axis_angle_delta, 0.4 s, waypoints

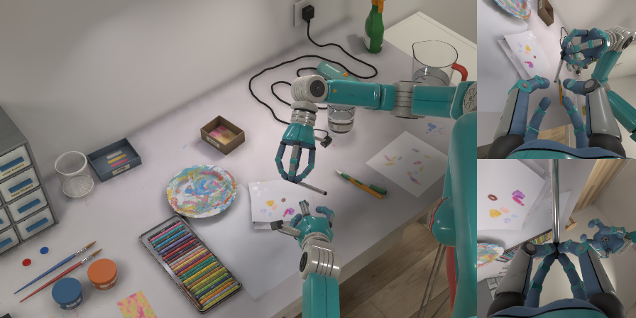R 467 -216 138, 12 80 -59, 2 60 80, 10, tips 0 -11 121, 12 0 122, 0 12 121, -12 0 121. L 418 -104 141, 16 -91 -38, 38 -30 87, 32, tips 0 23 123, 23 0 124, 0 -23 123, -22 0 123. Camera 362 917 1403, 14 -68 -72, -99 -14 -6

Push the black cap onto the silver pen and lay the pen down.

right position: -4.4 -1.2 -3.0; rotation: -0.60 -0.49 0.63 39.4; gripper: 0.0; thumb: -0.1 1.3 -0.7; index: -2.3 0.1 -1.7; middle: -0.3 -2.3 -1.6; ring: 2.5 0.1 -1.9
left position: -1.0 2.5 1.4; rotation: -0.17 0.24 -0.96 0.1; gripper: 3.2; index: 0.0 0.0 0.0; middle: 0.0 0.0 0.0; ring: 0.0 0.0 0.0
